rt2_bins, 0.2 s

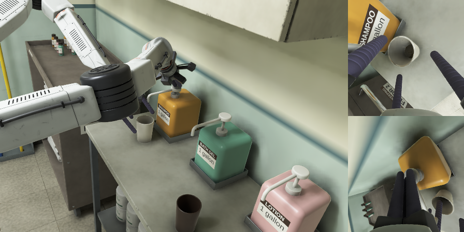R 791 211 241, 57 42 -71, 42 -89 -19, 8. L 628 194 100, 55 -8 -83, -54 -79 -28, 109. Camera 323 -748 716, 38 77 -51, 92 -38 10

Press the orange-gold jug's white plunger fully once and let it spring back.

0 128 128 131 128 128 128 255 128 128 128 128 128 128 15
